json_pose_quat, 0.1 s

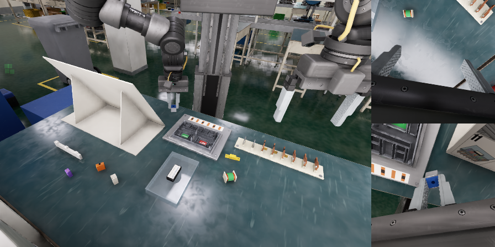R 313 -182 93, -1 0 -100, 16 -99 0, 20. L 617 143 286, 0 0 -100, 0 100 0, 110. Base. Camera 938 -96 502, -78 -4 -62, -8 100 3
{"right": {"position": [0.313, -0.182, 0.093], "rotation": [0.001, 0.997, 0.083, -0.004], "gripper": 0.020}, "left": {"position": [0.617, 0.143, 0.286], "rotation": [0.001, 0.000, -1.000, 0.000], "gripper": 0.110}, "base": [0.000, 0.000, 0.000]}

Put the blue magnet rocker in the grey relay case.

{"right": {"position": [0.359, -0.144, 0.093], "rotation": [0.000, 1.000, -0.022, 0.002], "gripper": 0.012}, "left": {"position": [0.616, 0.143, 0.286]}}
